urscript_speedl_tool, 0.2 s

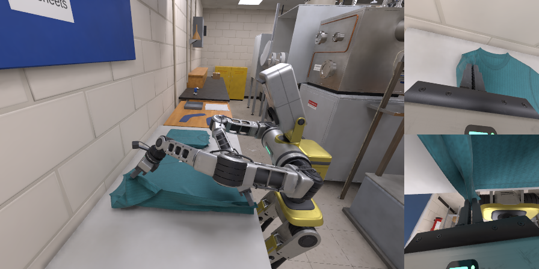R 232 581 605, 46 86 -22, 6 22 97, 5. L -270 479 641, -68 73 6, 9 0 100, 3. Base. Camera 1501, 2 41 91, 100 -4 0

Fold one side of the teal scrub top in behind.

speedl(in_tool([-0.001, 0.025, -0.002, -0.01, 0.01, -0.12]), a=5) # right
rq_move(240) # right
speedl(in_tool([-0.005, 0.074, 0.017, -0.13, -0.01, 0.17]), a=5) # left
rq_move(255) # left
set_base([0.000, 0.000, 0.00])
